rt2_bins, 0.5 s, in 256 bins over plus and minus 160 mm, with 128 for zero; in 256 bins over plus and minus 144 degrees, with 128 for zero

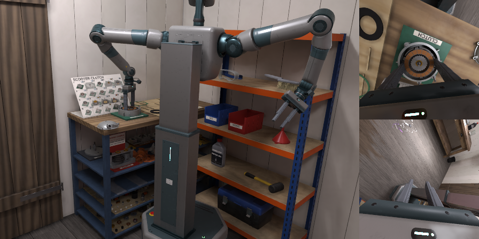R 16 -530 1044, -64 30 -71, -31 74 60, 42. L 73 564 926, 0 0 -100, -95 -30 0, 101. Base. Camera -1505 -943 1470, 80 54 -28, 57 -82 4

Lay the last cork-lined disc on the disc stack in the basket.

0 128 128 128 128 128 128 170 128 128 132 128 128 128 24 128 128 128
